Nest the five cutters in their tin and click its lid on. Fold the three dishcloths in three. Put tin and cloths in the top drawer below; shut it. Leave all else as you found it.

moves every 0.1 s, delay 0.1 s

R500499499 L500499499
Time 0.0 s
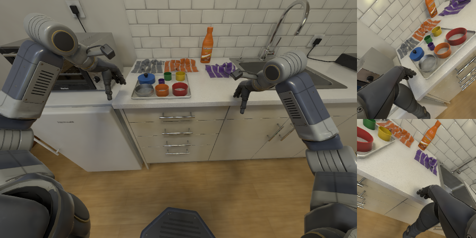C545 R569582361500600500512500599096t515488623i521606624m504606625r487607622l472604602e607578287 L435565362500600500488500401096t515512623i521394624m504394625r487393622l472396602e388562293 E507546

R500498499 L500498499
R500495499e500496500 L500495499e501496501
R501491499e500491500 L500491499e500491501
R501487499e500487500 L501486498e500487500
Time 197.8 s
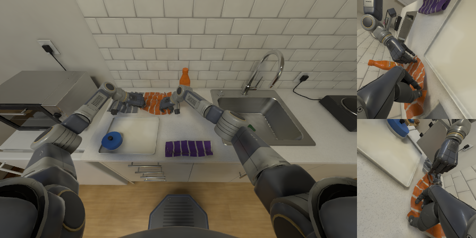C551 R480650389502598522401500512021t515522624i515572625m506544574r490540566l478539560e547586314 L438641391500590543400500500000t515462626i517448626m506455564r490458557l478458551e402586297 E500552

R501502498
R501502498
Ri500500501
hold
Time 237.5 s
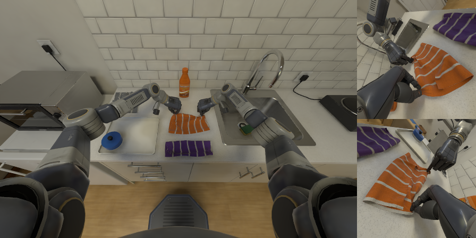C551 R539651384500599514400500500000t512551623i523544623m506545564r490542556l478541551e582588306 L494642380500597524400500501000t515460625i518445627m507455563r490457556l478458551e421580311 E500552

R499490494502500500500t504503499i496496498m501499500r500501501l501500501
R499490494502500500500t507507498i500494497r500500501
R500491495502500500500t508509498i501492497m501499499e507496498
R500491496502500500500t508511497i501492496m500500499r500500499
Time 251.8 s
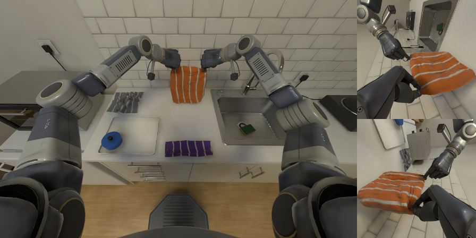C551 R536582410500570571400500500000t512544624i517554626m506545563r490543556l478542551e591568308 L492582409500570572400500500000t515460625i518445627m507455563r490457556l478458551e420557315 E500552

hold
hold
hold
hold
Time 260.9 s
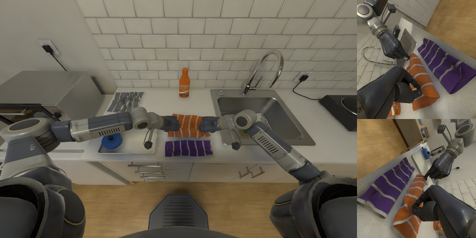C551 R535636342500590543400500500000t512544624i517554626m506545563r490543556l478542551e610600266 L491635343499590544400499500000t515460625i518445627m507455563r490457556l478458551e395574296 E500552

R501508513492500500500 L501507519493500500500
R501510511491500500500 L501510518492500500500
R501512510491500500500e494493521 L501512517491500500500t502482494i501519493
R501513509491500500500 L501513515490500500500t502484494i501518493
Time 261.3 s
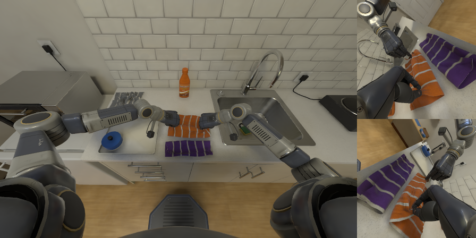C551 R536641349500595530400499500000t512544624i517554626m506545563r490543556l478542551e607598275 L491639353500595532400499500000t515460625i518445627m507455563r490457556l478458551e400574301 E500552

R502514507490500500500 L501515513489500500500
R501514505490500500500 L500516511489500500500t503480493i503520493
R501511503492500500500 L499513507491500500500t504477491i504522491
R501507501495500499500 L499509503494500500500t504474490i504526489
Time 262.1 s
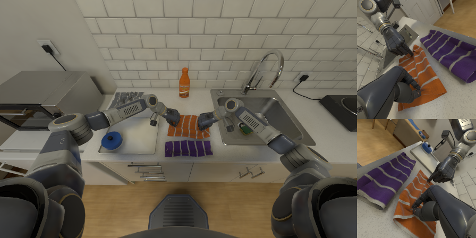C551 R536649352500599510400500500000t512544624i517554626m506545563r490543556l478542551e602596285 L492649360500600510400500501000t512460625i516445626m507455563r490457556l478458551e411581306 E500552

R501499500 Lt507469486i507533484
R501498501501500500500 L500498500502500500500
R500497501502500500500 L500496501503500500500e499495501
R501495502504500499500 L499495501505500500500
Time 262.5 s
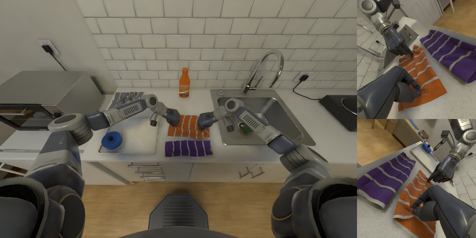C551 R536649353499599511400499500000t512544624i517554626m506545563r490543556l478542551e602596285 L492649360500599511400500501000t512460625i516446626m507455563r490457556l478458551e411581306 E500552

R501494503506500499500 L499493501506500500500
R501494504506500500500 L499494503506500500500
R501496506505500500500 L499496505506500500500
R501498507505500500500 L499499506505499501500
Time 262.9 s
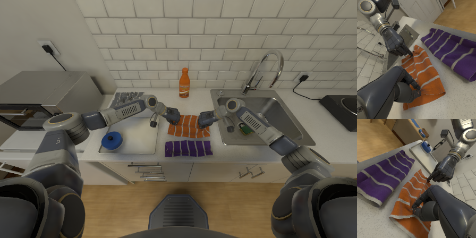C551 R537647355500598518400500501000t512544624i517554626m506545563r490543556l478542551e603596284 L492647361500598518400500501000t512460625i516446626m507455563r490457556l478458551e409580306 E500552

R501500507504500500500 L499501506504499501500
R501502506503500500500 L499503504
R501504503 L498505501501500500500
R501505499 L498505498
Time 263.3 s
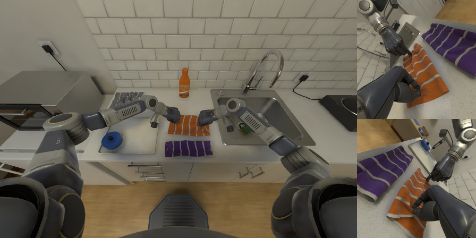C551 R537647359500597524400500501000t512544624i517554626m506545563r490543556l478542551e602597284 L492647364500597524400500500000t512460625i516446626m507455563r490457556l478458551e409580306 E500552

R500505496 L498504496499500500500
R500505493498500500500 L498504494498500500500
R500504492497499500500 L498503493497500500500
R500502493497499500500 L498502493
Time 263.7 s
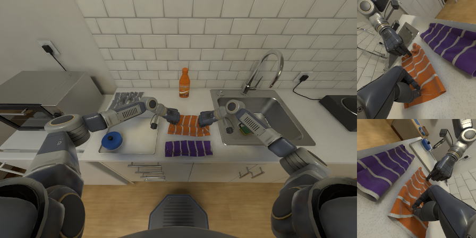C551 R537649358500597523400499501000t512544624i517554626m506545563r490543556l478542551e602598283 L492649363500597523400500500000t512460625i516446626m507455563r490457556l478458551e409581305 E500552

R500501495e501497502 L498501496499500500500
R500501496 L498501497
hold
hold
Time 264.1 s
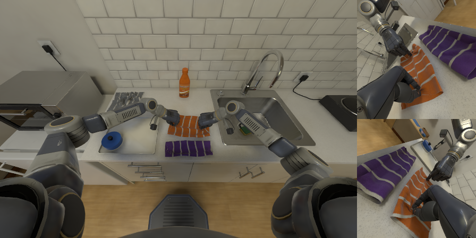C551 R537650356499598520400499500000t512544624i517554626m506545563r490543556l478542551e603598283 L492650361500598520400500500000t512460625i516446626m507455563r490457556l478458551e409582304 E500552

hold
R502500499 L498500500
R504500499t505513495i502484493m500500502r500500501l500500501 L496500500t506477490i505525489m500500502r500500501l500500501
R504499499t504496499i500500498m500499506r500497503l500499503 L495499500t504497497i501504497m500501506r500503503l500500503
R504499500t504482500i499514499m500498509r500498506l500499505 L495499500t503514499i499487499m500503508r500502506l500501505
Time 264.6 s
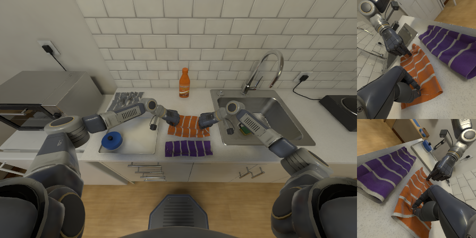C551 R538651356499598520400499500000t511543624i517555626m506545563r490543556l478542551e603598282 L491650361500598520400500500000t512460625i516445626m507455563r490457556l478458551e409582304 E500552

R504499500t503479500i499515499m500499509r500499508l501498507 L496499500t503519500i499483499m499501508r500501508l501502507
R503499499t500482501i498515500 L497499500t502519500i499482499l501502505
R503499499t500492500i499506500r500500504l501499503 L497499499t500509501i499492500m500499503r500500504e500497502
R503499499t500498500 L497500499t500502500i500499500
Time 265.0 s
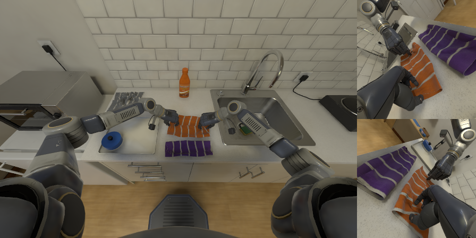C551 R539651356499598520400499500018t515524624i515570625m506543573r490540564l479539558e603598282 L490650361500598520400500500018t515476624i515430625m506457572r490460564l479460558e408582304 E500552

R503499499l500500501 L497499499l500500501
R503499499 L497499499t500499500
R503500499 L497499499t500499500
R502500499 L497500499
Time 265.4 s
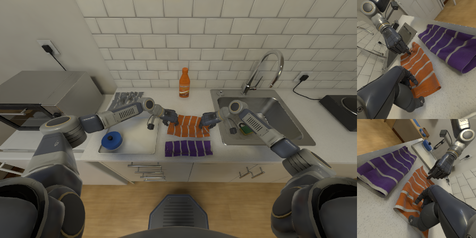C551 R541650356499598520400499500021t515522624i515572625m506543574r490540566l478539560e604598281 L488650361500598520400500500021t515478624i515428625m507457574r490460566l479461560e407581303 E500552

R501499499
L499499499
hold
hold
hold
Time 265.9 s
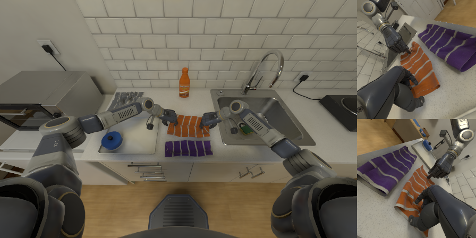C551 R542650356499598520400499500021t515522624i515572625m506543574r490540566l478539560e604598281 L488650362500598520400500500020t515478624i515428625m507457574r490460566l479461560e406581303 E500552

hold
hold
R499499499
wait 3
R500497500 L499497500
R501493501 L499494502
R502489503 L499489503
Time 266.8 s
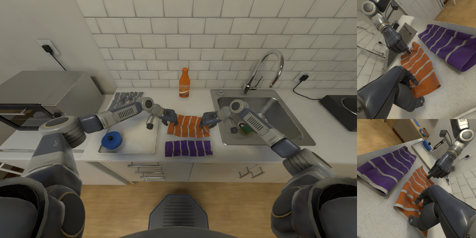C551 R542649357499598520400499500021t515522624i515572625m506543574r490540566l478539560e604598281 L487649362500598520400500500020t515478624i515428625m507457574r490460566l479461560e406581303 E500552

R502486504502500500500 L499486504502500500500
R503485504 L500485504503500500500
R503485504502500500500e503491503 L500485504503500500500
R501488503503500500500 L500488502502500500500
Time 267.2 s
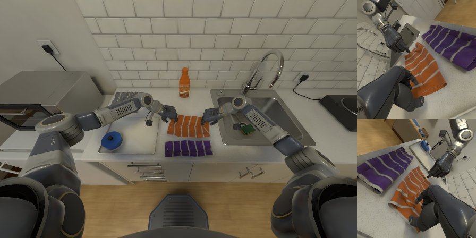C551 R543643359499597522400499500021t515522624i515572625m506543574r490540566l478539560e605596282 L487644364500597523400500500020t515478624i515428625m507457574r490460566l479461560e406579304 E500552

R501493501 L499492501
R501496500 L499496500501500500500
hold
hold
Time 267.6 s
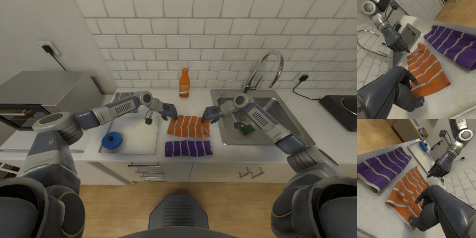C551 R544641360500597525400499500021t515522624i515572625m506543574r490540566l478539560e606594283 L487641365500597525400500500020t515478624i515428625m507457574r490460566l479461560e405577304 E500552

hold
R498503496 L500499499
R497506493
R497510491
R497514489
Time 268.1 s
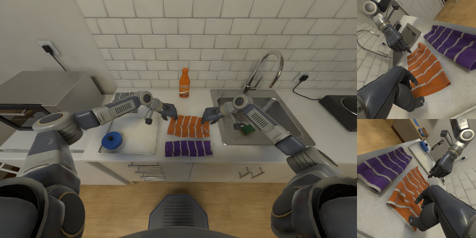C551 R543643359500597525400500500021t515522624i515572625m506543574r490540566l478539560e605595282 L487641365500597525400500500020t515478624i515428625m507457574r490460566l479461560e405577304 E500552

R498514491
R500512496
R502510500
R504507502
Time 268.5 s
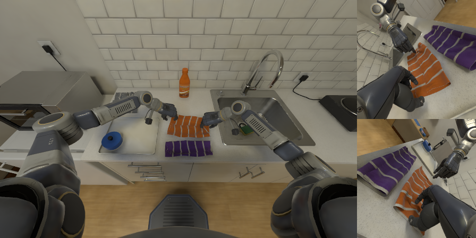C551 R542649356499597525400499500021t515522624i515572625m506543574r490540566l478539560e605599279 L487641365500597525400500500020t515478624i515428625m507457574r490460566l479461560e405577304 E500552

R505503504
R506501505
R507499504
R508499504
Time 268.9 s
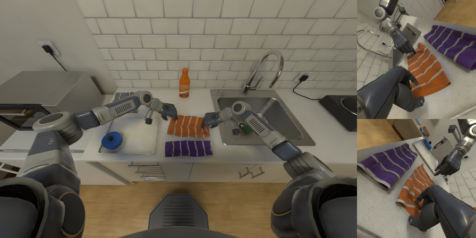C551 R545651358499597524400499500021t515522624i515572625m506543574r490540566l478539560e604599279 L487641365500597525400500500020t515478624i515428625m507457574r490460566l479461560e405577304 E500552

R508499505e501495505
R508499505
R508499504
R508499503
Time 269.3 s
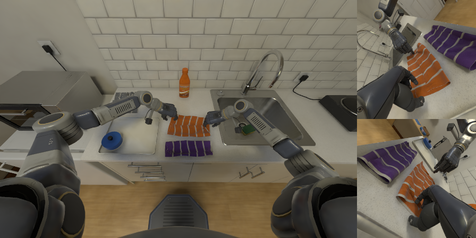C551 R548651360499597524400499500021t515522624i515572625m506543574r490540566l478539560e604597281 L487641365500597525400500500020t515478624i515428625m507457574r490460566l479461560e405577304 E500552

R507499503
R508500503
R508500503
R508499504
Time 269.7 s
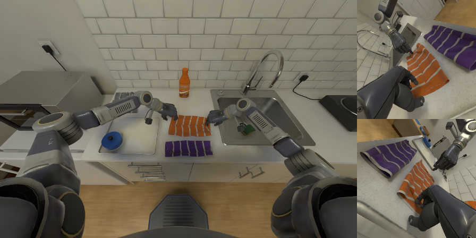C551 R552651362499597524400499500021t515522624i515572625m506543574r490540566l478539560e604597281 L487641365500597525400500500020t515478624i515428625m507457574r490460566l479461560e405577304 E500552

R508497505
R507494505
R504491505
R501488505
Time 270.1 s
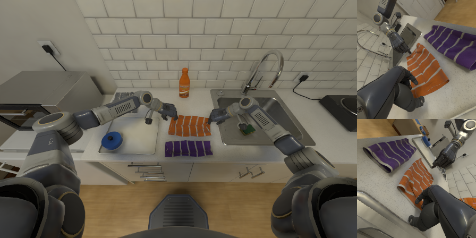C551 R556650365499597524400499500021t515522624i515572625m506543574r490540566l478539560e604596282 L487641365500597525400500500020t515478624i515428625m507457574r490460566l479461560e405577304 E500552

R494484504
R487483503e500490509
R486486501
R490490500
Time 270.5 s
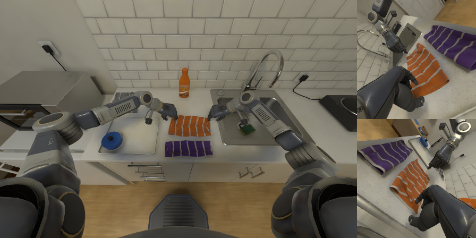C551 R554644367499597525400499500021t515522624i515572625m506543574r490540566l478539560e604592285 L487641365500597525400500500020t515478624i515428625m507457574r490460566l479461560e405577304 E500552

R495495499
R499498499
hold
hold
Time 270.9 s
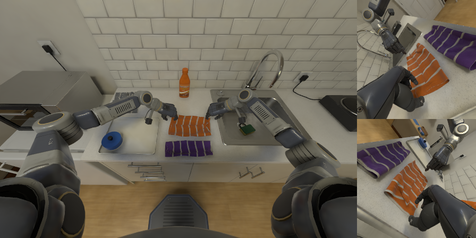C551 R551641367500597524400500500021t515522624i515572625m506543574r490540566l478539560e604591286 L487641365500597525400500500020t515478624i515428625m507457574r490460566l479461560e405577304 E500552

R498500501 L501500502
R496501504 L503501505
R494502507 L506501510
R492502509500501500500 L508501514
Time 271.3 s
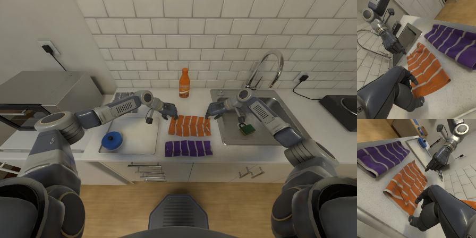C551 R550641369500597524400499500021t515522624i515572625m506543574r490540566l478539560e604591288 L488641367500597525400500500020t515478624i515428625m507457574r490460566l479461560e407578305 E500552

R492504508500502500500 L509503515500501500500e519501511
R493505507500502500500 L509504514e519499511
R493505506500503500500 L508504513500502500500e521503510
R493505506499503500500 L508505513499503500500
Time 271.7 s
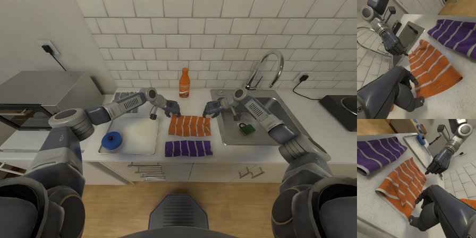C551 R547643372500597524400499502021t515522624i515572625m506543574r490540566l478539560e600591291 L492643373500597524400500501020t515478624i515428625m507457574r490460566l479461560e414578309 E500552

R494507505499503500500 L507508512499504500500
R495507504499504500500 L506509511499505500500
R496506501499504500500 L504507508499504500500
R497504500500503500500 L502504504500503500500
